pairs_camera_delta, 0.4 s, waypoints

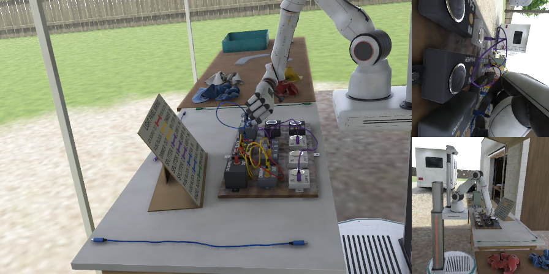R 157 -55 1791, -75 66 3, 25 32 -91, 0, tips 24 53 153, 26 80 156, 9 64 89, -14 61 79, -31 59 72. Base. Camera 687, -11 -93 -36

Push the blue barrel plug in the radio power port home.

position x=+1 y=+8 z=+4 rotation rx=+0.3 ry=-0.2 rz=+0.1 thumb thumb_x=+3 thumb_y=+16 thumb_z=-8 index index_x=+3 index_y=-17 index_z=-9 middle middle_x=+0 middle_y=+0 middle_z=+1 ring ring_x=+0 ring_y=+0 ring_z=+0 little little_x=+1 little_y=-1 little_z=+0 | base forward=+0 left=+0 turn_left=+0.0
